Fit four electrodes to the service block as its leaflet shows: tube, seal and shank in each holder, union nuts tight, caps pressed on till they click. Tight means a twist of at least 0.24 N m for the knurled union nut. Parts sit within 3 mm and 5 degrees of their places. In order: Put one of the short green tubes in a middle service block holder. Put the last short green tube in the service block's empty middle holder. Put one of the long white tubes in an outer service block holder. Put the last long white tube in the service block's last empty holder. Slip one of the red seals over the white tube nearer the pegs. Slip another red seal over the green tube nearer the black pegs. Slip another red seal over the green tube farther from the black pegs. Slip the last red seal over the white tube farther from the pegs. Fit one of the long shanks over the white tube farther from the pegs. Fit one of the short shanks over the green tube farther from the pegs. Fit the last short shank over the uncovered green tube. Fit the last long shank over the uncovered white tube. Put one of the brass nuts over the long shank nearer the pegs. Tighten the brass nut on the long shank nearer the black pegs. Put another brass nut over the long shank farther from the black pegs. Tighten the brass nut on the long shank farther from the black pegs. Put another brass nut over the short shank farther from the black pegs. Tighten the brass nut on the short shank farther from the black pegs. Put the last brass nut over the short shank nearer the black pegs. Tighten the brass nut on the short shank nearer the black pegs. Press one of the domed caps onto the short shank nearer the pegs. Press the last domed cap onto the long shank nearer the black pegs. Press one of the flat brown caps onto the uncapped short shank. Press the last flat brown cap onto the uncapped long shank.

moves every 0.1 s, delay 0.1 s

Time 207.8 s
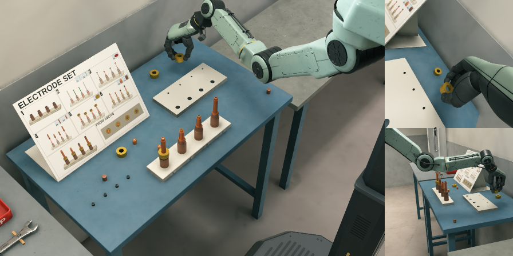C547 R489824644500600501403500526027t520532649i531578650m508577650r487551568e564770567

R495475468499481500500
R495476468498482499500
R495476467498482499500
R494476467499481500500
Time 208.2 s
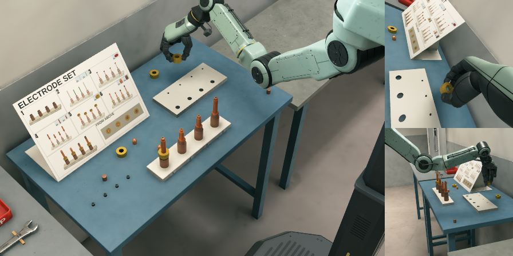C547 R487813630500600501400500498027t520532649i531578650m508577650r487551568e563772564

R494477467499481500500
R495477468498482499500
R495478469498482499500
R495480471499481500500
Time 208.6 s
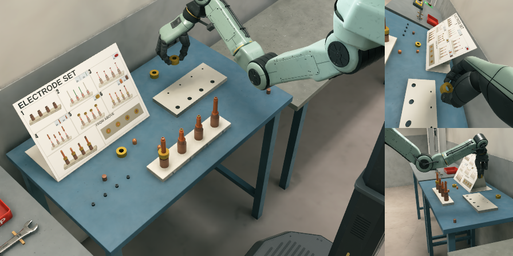C547 R485803615500600501405500470027t520532649i531578650m508577650r487551568e560772563

R496485475499481500500
R496490479499482500500
R497495485499486499500
R498499491499490499500
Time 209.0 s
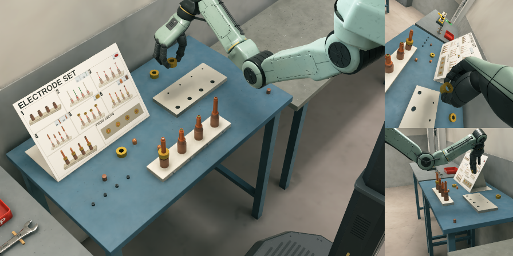C547 R483797605500600501416500445027t520532649i531578650m508577650r487551568e557770562

R499500496499495500500
Rt500519495r500501499
hold
hold
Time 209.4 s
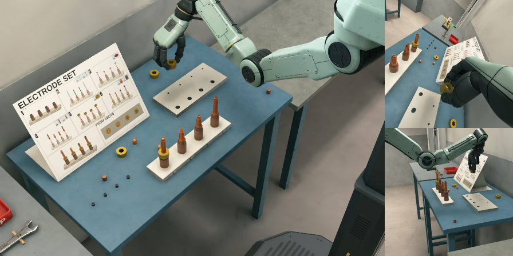C547 R483797603500600500420500440027t519532649i531578650m508577650r486551567e555769563

B497500500
B489500500
B477500500
B465500501
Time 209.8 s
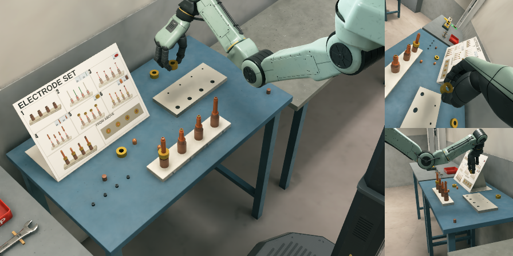C547 R485798602501600500420500440027t519532649i531578650m508577650r486552567e557769562

B456500502
B450500501
B447500501
B446500501
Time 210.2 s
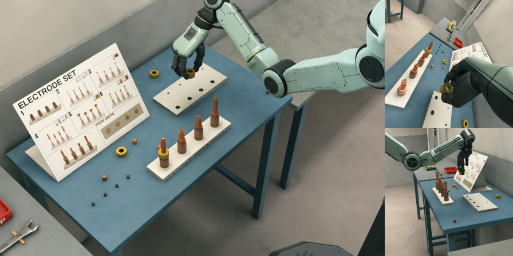C547 R502797589500600500420500441027t519532649i531578650m508577650r487552567e571769550

B449500500
B455500499
B463500499
B473500500
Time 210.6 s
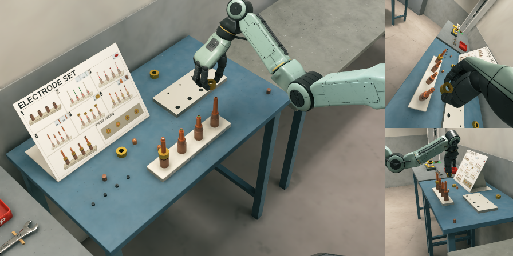C547 R519797575500600500420500441027t519532649i531578650m508577650r487552567e589769536

B485500500
hold
hold
hold
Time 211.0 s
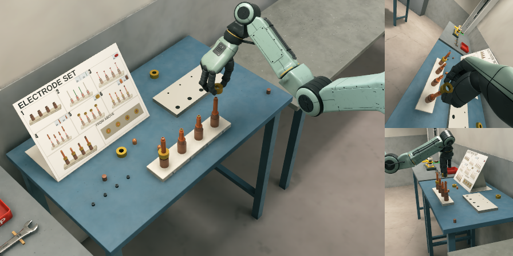C547 R523797572500600500420500440027t519532649i531578650m508577650r487552567e595769531

hold
hold
hold
hold
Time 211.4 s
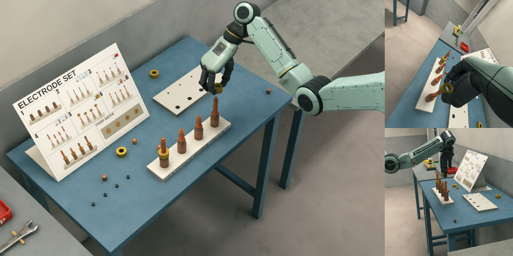C547 R523797572500600500420500441027t519532649i531578650m508577650r487552567e595769531

hold
R499506500
R498511499
R498514499
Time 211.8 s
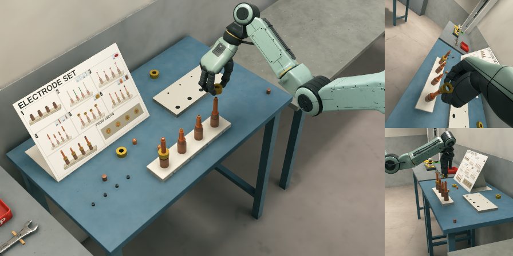C547 R523799572500600500420500441027t519532649i531578650m508577650r487552567e595769531

R498515499
R498513500
R499510500
R500510500500499500500
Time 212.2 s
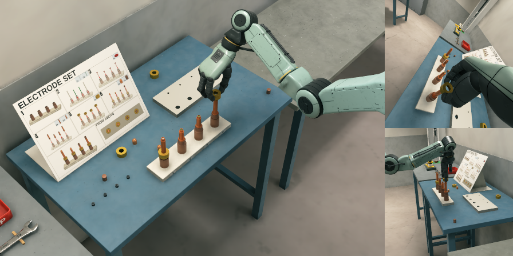C547 R521805572500600500420500441027t519532649i531578650m508577650r487552567e595770530

R501513500500498500500
R500519500500495500500
R500525500501491500500
R500527500501488501500
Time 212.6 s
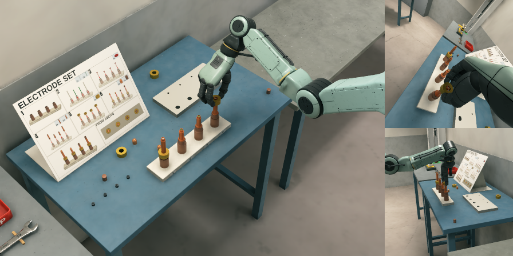C547 R522813572500600500423500436027t519532649i531578650m508577650r487552567e595770530

R500526500500487501500
R500521500500489500500
R500516500500492500500
R500512500500495500500
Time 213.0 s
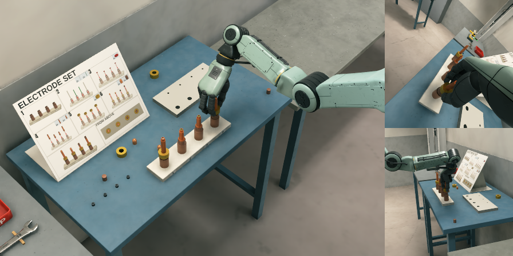C547 R522824572500600500436500423027t519532649i531578650m508577650r487552567e592766532

R500507500
hold
hold
R500503501500513500500
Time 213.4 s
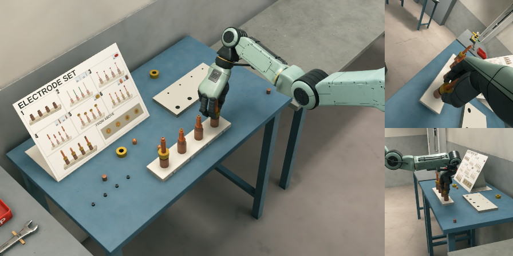C547 R522826572500600500438500421026t519532648i531578650m508577650r487552567e591764533

R500503501500526500500t500517495m501493497
R500502501501532500500t500515496i498491498m501494498
R500503501501535500500
R500503501500537500500t501514497
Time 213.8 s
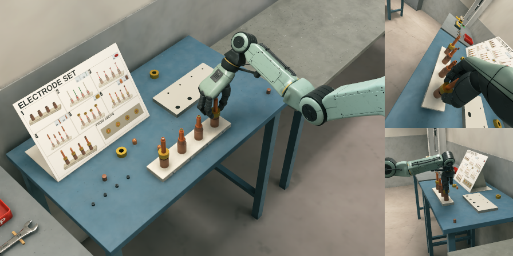C547 R522826572500600500413500450027t518532648i531578650m509577650r487552567e598774527

R500502500500539500500m499494498
R500502500500539500500t501514497
R500503500500538500500i499492498m500495498
R500503500501536500500t502514497
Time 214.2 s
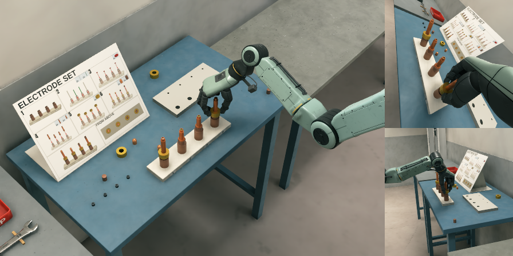C547 R522826572500600499400500506027t518531649i531578650m508577650r487552567e606786514

R500502500501535500500
R500502500501535500500
R500502500501534500500
R500502500500533500500
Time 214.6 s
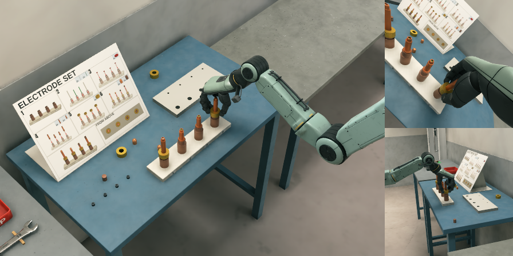C547 R522826572500600500417500556027t518531649i531577650m509577650r487552567e609791504

R499502500500533500500
R499502500501533500500
R499502500501534500500
R499502500500535500500
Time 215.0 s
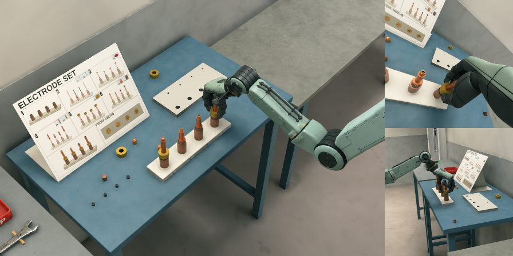C547 R522826572500600500454500589027t517531649i531577650m509577650r487552567e607792499

R499502500500536500500t505514497i498494498
R499503500500538499500t503508498i499496499m500497499
R499502500500539499500t501501500i500499500m500499500
R498502500501527499500t499500500i501500500m500501500
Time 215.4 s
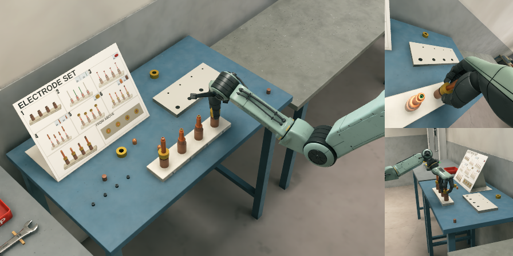C547 R522826572500600499508501600028t517530648i531577650m509577650r487552567e598788499

R498502500501497499500t501500500i500501500
R500501500500472500500t501500500i500502500m500501500
R502499499500463501500t501500500
R501499499500463501500t500497500i500504500m500504500
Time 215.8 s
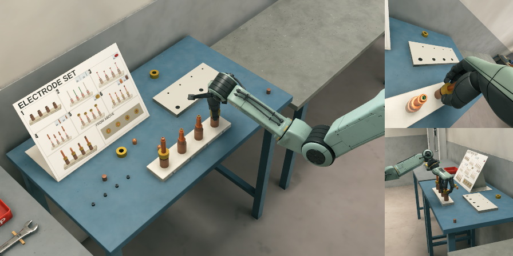C547 R522827572501600500495500600031t517528649i531579650m509579650r487552567e597788499

R500500500500465500500t501495500i500507500m500508500r500498505
R499500501500466500500t501497500r500498506
R500500500500467501500t502500500m500503500r500499508
R501499500499467501500t501502500i499501500r500499507
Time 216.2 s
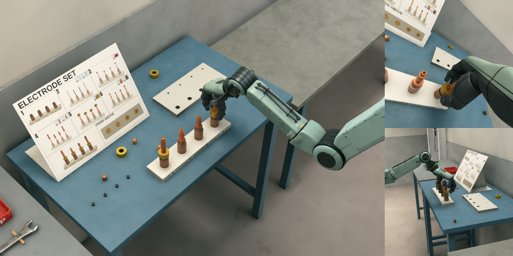C547 R521827572501600501444500583042t518524649i531585650m509587650r487550572e607792498

R501499500499468501500r500499506
R500499501499468501500
R500500500499467501500
R500500500499466501500
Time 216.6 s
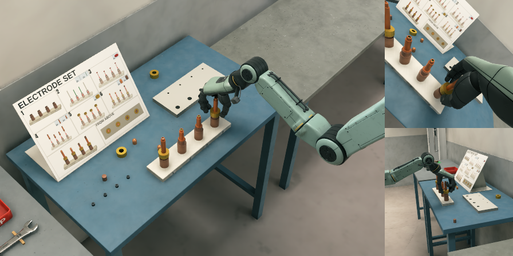C547 R522826572501600501411500546041t519526649i530586650m509586650r487549579e609792503

R500500500499465500500
R501499500499464500500
R500499500499463500500
R500499500499462500500
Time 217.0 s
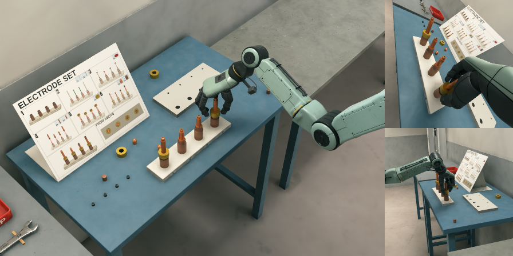C547 R522827572500600501400500492041t519526649i530586650m509586650r487549579e607787513

R500499500499462500500
R500499500499464500500t500503500i500497500m500497500
R500499500499467500500t500505500i500495500m500494500
R500498500499469499500t500505500i500495500
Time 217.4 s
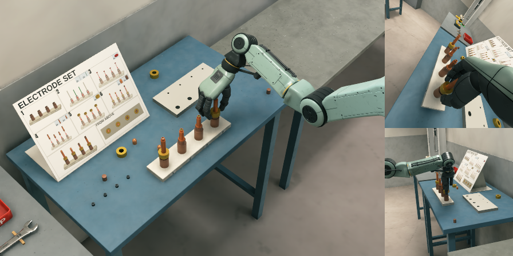C547 R522827572500600501420500440037t519528649i530584650m509584650r487549579e598775526

R501498499499478499500t500505500i500495500m500494500
Rt500505500i500499500m500494500
Rt500499500m500494500
R501500500500500500500t501504499i500497499m499498499
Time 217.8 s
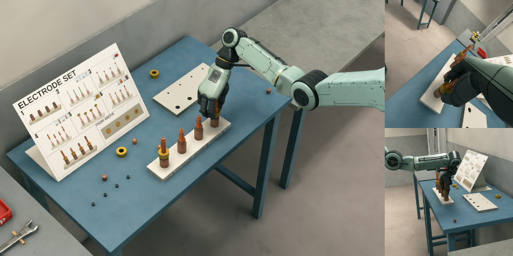C547 R522826572500600500438500422029t519531649i531581650m509578651r487549579e591765533

Rt501510498i500494499m499497498r500500497
Rt502515496i499493498m499495497
R500500500500508500500t501512497i499494499r500500496
R500500500500520500500i499493499m500494498r500500497
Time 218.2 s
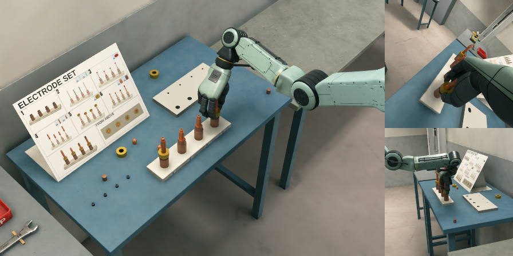C547 R522826572500600500437500422027t519532649i531580650m508578650r487549576e591765533

R500500500500529500500t501513497r500500497
R500500500500534500500i499492498m500494498r500500497
R500500500500536500500t502514497r500501497
R500500500501537500500r500501497
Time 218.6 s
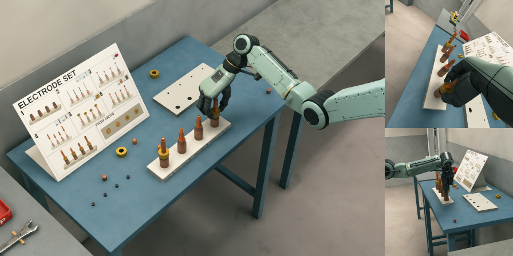C547 R522826572500600499409500458027t519532649i531580650m508578650r487549572e599776525

R500500500501538500500
R500500500501537501500r500501497
R499500500501536501500
R499500500500535500500
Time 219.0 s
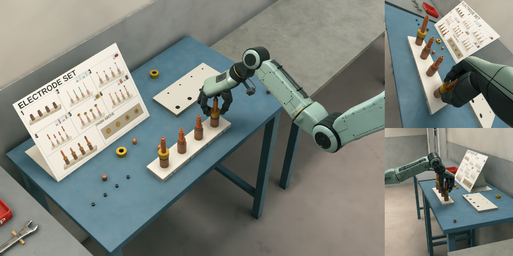C547 R522826572500600500401500515027t519532649i531579650m508578650r487550569e607788512

R499500500500534500500r500501499
R499500500501533500500
R499500500501532499500
R498500500500532499500
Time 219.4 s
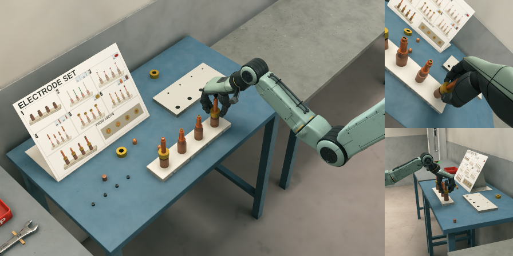C547 R522826572500600500422500562027t519532649i531579650m508577650r487551567e610792502

R498500500500533500500
R498500500501533500500
R498500500501534499500
R498500500500535499500
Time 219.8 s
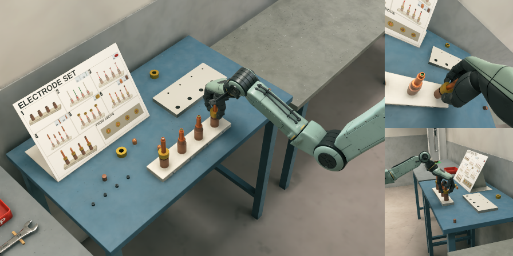C547 R522826572499600500462500592027t518531649i531579650m508577650r487551567e607792498

R498500501500536499500t503512498i499495499m500496499
R498500501500538499500t501504499i500498499m500498499
R498500500500535499500t501500500i500501500m500501500
R498500500500509499500t501500500
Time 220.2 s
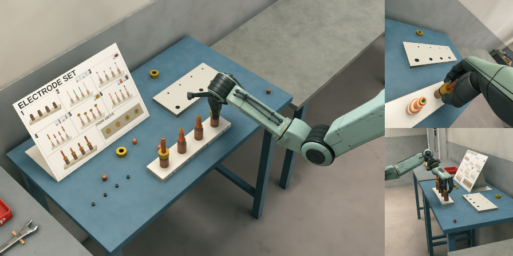C547 R522826572499600500517500599029t516530649i531578650m508578650r487551567e596787499

R498500500500478499500t501500500i500502500m500501500
R501500500499464499500t501500500
R502500500500463499500t501498500i500503500m500502500
R501500500500464500500t501495499i500505500m500507499r500499503
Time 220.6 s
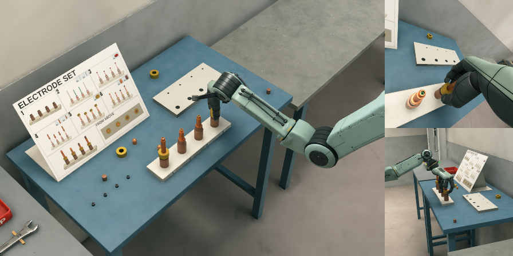C547 R522826572500600500487500599032t518528649i531581650m508580650r487551567e599789498

R500501500500464500500t501496499r500499506
R499501500500465500500t501499500i500503500m500504500r500499506
R500501500499467500500t501501500r500499507
R501501500499467500500t501502500r500499506
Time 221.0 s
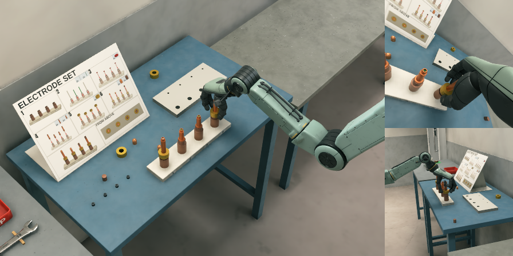C547 R522826572501600501438500579042t519525649i531585650m508586650r487550574e608792499

R500500500499467501500r500499505
R500500500499467500500
R500501500499466500500
R500501500499465500500
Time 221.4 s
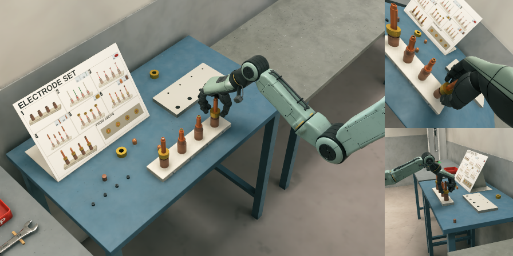C547 R522826572501600501408500539040t519526648i531586650m508586650r487549580e610791504

R500500500499464500500
R500500501499463500500
R500500501499461500500
R500500500499461500500
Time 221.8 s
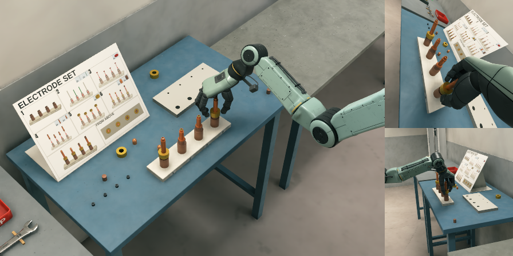C547 R522827572500600501401501485040t519526648i531586650m508586650r487549580e606785515

R500499500499462500500m500499500
R500499500499464500500t500504500i500496500m500496500
R500499499499467500500m500495500
R500499499499473499500t500504500i500496500m500495500
